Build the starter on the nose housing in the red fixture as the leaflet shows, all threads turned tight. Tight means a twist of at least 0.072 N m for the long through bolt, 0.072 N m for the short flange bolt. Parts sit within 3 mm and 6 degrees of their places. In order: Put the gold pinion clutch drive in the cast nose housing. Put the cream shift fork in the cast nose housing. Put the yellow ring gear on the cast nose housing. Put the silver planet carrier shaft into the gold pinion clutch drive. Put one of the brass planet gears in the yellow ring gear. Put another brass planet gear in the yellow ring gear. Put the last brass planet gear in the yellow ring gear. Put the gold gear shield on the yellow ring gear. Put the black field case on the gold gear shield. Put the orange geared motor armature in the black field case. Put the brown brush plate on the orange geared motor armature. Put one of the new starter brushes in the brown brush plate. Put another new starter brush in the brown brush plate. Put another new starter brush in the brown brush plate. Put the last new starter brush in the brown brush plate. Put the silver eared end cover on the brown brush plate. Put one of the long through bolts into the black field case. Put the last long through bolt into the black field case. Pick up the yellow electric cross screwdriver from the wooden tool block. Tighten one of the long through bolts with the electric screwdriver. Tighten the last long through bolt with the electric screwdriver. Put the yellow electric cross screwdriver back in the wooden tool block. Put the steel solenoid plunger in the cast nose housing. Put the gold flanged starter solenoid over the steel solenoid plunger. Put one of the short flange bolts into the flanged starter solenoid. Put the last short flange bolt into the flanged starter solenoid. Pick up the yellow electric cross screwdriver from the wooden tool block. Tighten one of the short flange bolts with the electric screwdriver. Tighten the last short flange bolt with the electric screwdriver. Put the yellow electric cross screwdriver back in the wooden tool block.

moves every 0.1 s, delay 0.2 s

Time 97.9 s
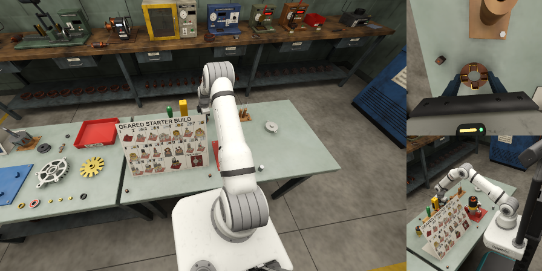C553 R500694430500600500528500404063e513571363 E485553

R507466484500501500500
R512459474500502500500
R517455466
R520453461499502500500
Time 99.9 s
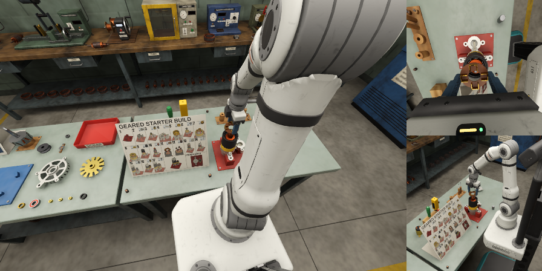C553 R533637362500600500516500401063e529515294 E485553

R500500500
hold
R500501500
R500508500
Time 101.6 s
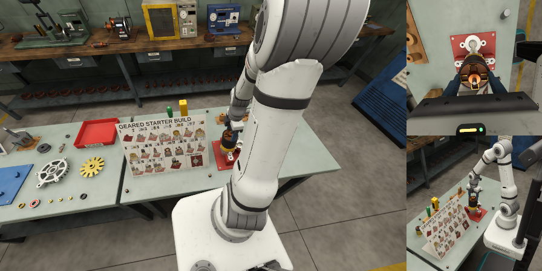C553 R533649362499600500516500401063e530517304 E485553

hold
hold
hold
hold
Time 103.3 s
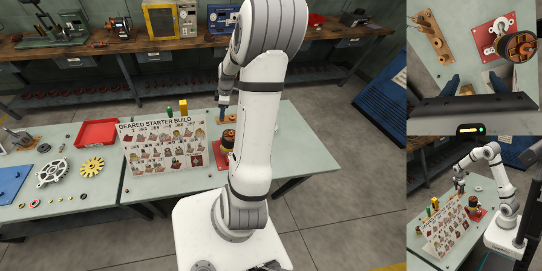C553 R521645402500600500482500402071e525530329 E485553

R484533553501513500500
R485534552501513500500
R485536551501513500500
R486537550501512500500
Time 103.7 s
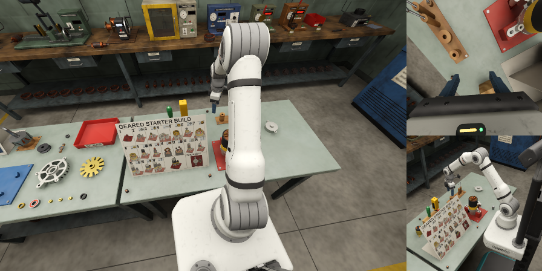C553 R515657421500600500466500406071e522546348 E485553

R486538547501511500500
R488536541501510500500
R490532533501508500500
R493526524501506500500
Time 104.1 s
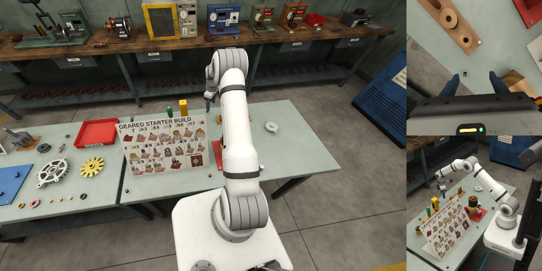C553 R510671440500600500451500413071e518568362 E485553

R496520515
R498513508501502500500
hold
R500501501
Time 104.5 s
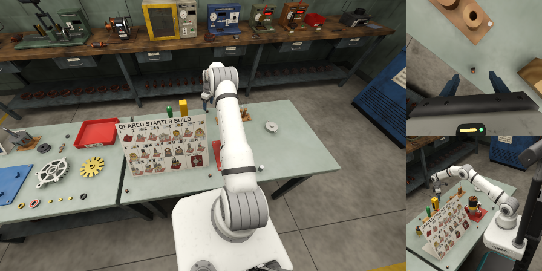C553 R507681449500600500445500417071e517580367 E485553

hold
hold
R501504499500500500460
R501509499500500500460
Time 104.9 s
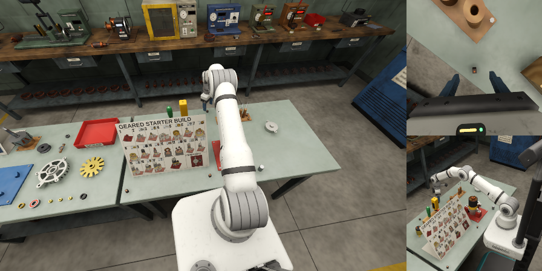C553 R507682449500600501444501417071e517580368 E485553

R501513499499500501460
R500513500499499501460
R500513500
R500513499
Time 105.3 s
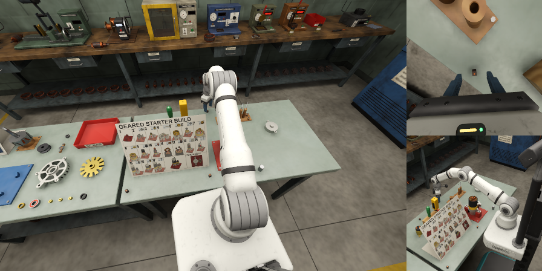C553 R507686449500600500444499417049e517583368 E485553

R500512499
R500510500
R500506500
R500503500
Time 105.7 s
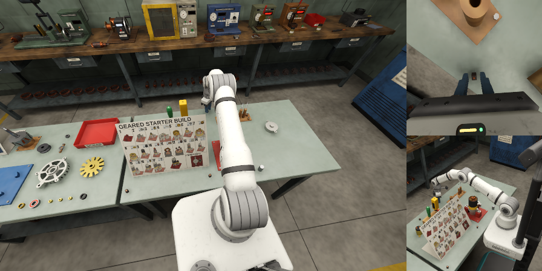C553 R507691449500600500445499417027e517586369 E485553

hold
hold
hold
R500500500500500500473
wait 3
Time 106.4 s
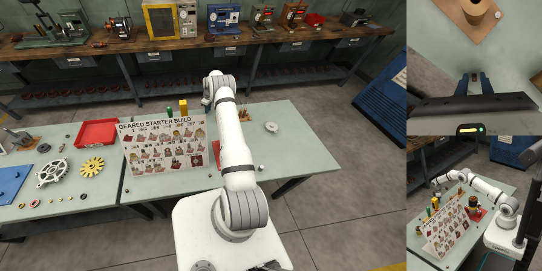C553 R507692449500600500445499417027e517587370 E485553

hold
hold
R501495498
R501487497
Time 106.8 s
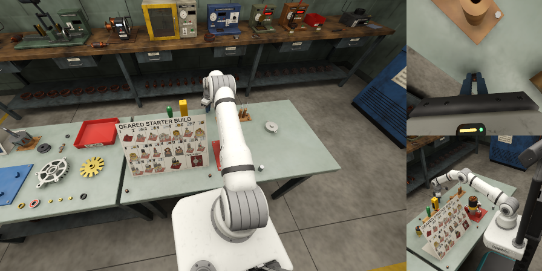C553 R507692449500600500445499417011e517587370 E485553

R504478490500498500500
R508471479500495500500
R512465468500492500500
R515461459500490500500
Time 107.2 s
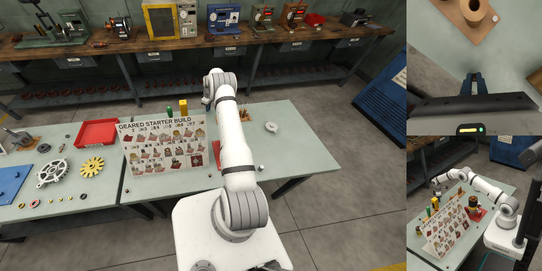C553 R509685445500600500447500415011e518577366 E485553

R517461454500489500500
R518462452499488500500
R518463451499488499500
R518464451499488499500
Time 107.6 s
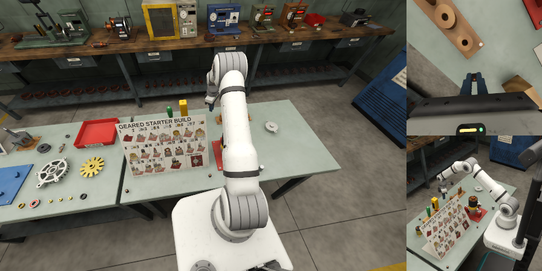C553 R514672430499600501459501409011e522554354 E485553

R519465450499488500500
R520466450499487500500
R519467449499487500500
R519467448499487500500
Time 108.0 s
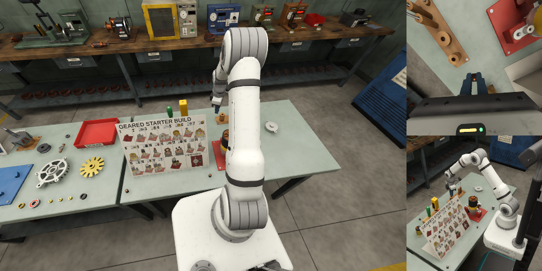C553 R522658410500600500475500403011e526536338 E485553

R519468448499488500500
R520469448499487500500
R520472448499487500500
R519475448499487500500
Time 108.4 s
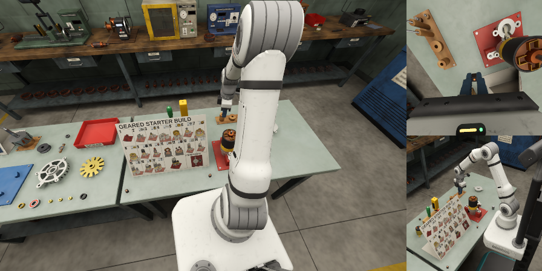C553 R530643387500600500495500400011e529523318 E485553

R518481452499488499500
R516487459499490499500
R512496469499493500500
R508504481499495500500
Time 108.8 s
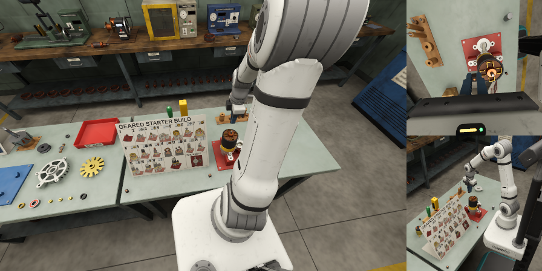C553 R538635368500600500511500401011e530516299 E485553

R504507491
R501505497
hold
hold
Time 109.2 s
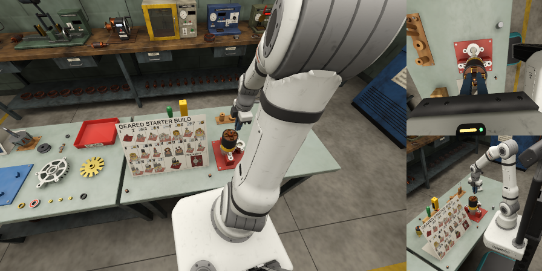C553 R540637362500600499515499401011e530515296 E485553

hold
R500508501
R500516501
R500519500
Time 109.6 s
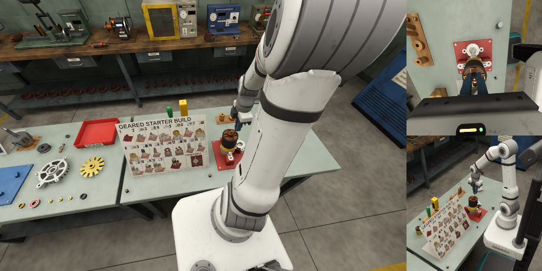C553 R540637363500600499515499401011e531515297 E485553

R500515500
R500512499
R500509500
R500506501
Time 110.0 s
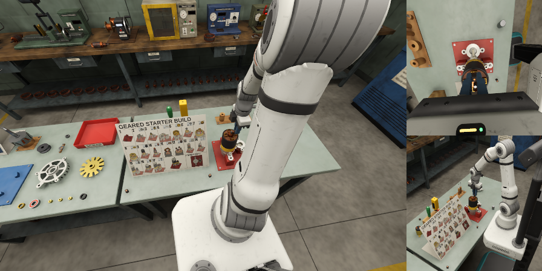C553 R540644363500600499515499401011e531517302 E485553

hold
hold
hold
R500499500500500500516
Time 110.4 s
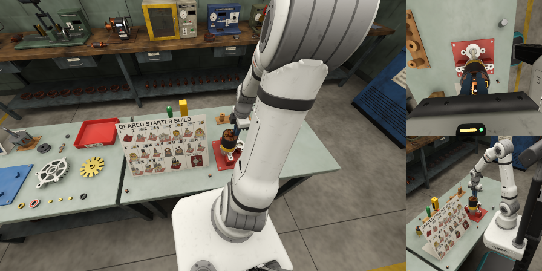C553 R540646363500600499515499401011e532517303 E485553

hold
hold
hold
hold
hold
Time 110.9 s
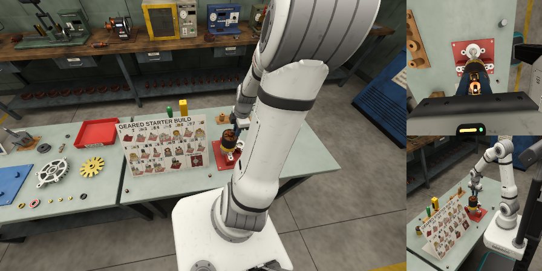C553 R540646363500600499515499401027e531517303 E485553

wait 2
R500495500
R500487500
R496476501500498500500
R489465504500495500500
R476461509500489500500
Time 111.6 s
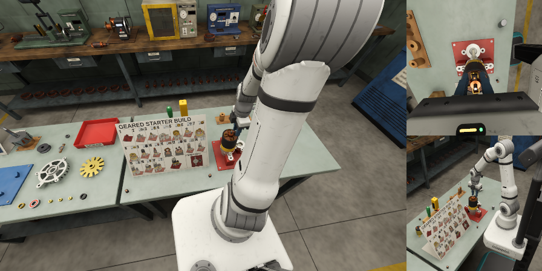C553 R539643363500600499515499401027e531516299 E485553

R461462514500483500500
R449469515500478500500
R443475514500476501500
R439481510500475501500
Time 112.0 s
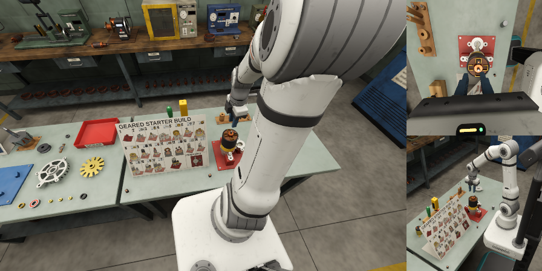C553 R528628367501600499532499405027e527514292 E485553

R437486507500475501500
R436490502500475500500
R435493498500475501500
R435496494500475501500
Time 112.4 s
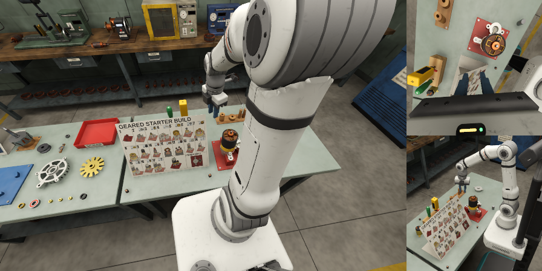C553 R504620370501600500562499422027e522515293 E485553

R435498490500475501500
R436501486499476501500
R437503482499476501500
R439506478500477501500
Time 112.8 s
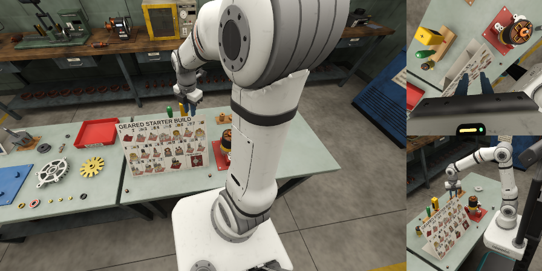C553 R478618367501600500585499448027e515516296 E485553

R441508474500477501500
R442510471500477501500
R444513468500478501500
R447516465500478501500
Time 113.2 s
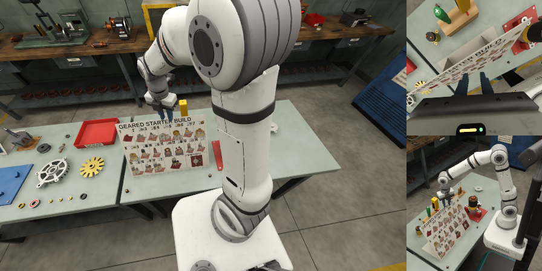C553 R451621357501600500598499481027e506518297 E485553

R449518462499479501500
R452521461499479500500
R455525459500480500500
R459529458500481501500
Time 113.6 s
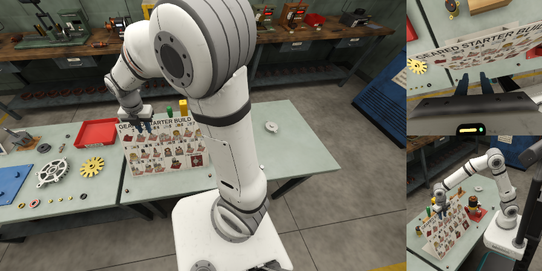C553 R433626344500600500600500507027e495521297 E485553

R462532456500481501500
R466536458499482501500
R469540459499483501500
R474545462499485501500
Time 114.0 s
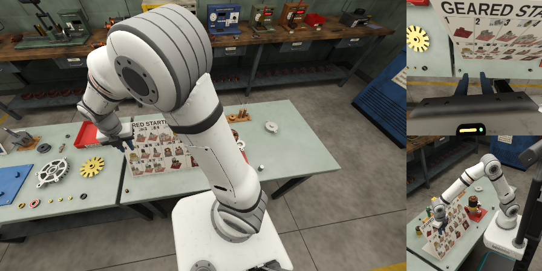C553 R417638327501600500594499534027e482525294 E485553

R478550464500487501500
R482554469500489500500
R487556476500492500500
R492552484500494501500
